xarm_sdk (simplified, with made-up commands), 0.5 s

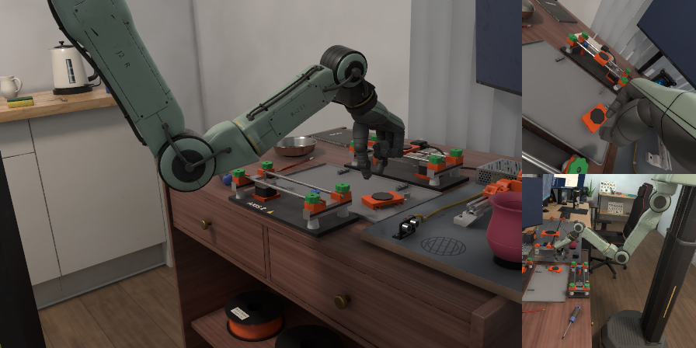R 640 -89 98, -3 0 -100, 99 10 -3, 10, tips 20 35 148, 21 77 149, 8 52 88, -13 48 79. Base. Camera -92 -809 412, 50 81 -30, 84 -54 -6
arm.set_servo_cartesian([639.9, -89.5, 98.4, -178.5, -0.3, 95.8])
arm.set_gripper_position(76)
arm.move_thumb(19.6, 35.3, 148.2)
arm.move_index(20.8, 77.1, 149.3)
arm.move_middle(7.7, 52.3, 88.5)
arm.move_ring(-13.3, 48.1, 78.7)
base.move(0.0, 0.0, 0.0)

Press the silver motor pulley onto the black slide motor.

arm.set_servo_cartesian([705.8, -92.6, 78.8, -179.6, -0.3, 127.3])
arm.set_gripper_position(98)
arm.move_thumb(18.8, 33.0, 148.4)
arm.move_index(20.0, 78.8, 149.8)
arm.move_middle(8.1, 52.4, 89.7)
arm.move_ring(-13.3, 48.6, 80.0)
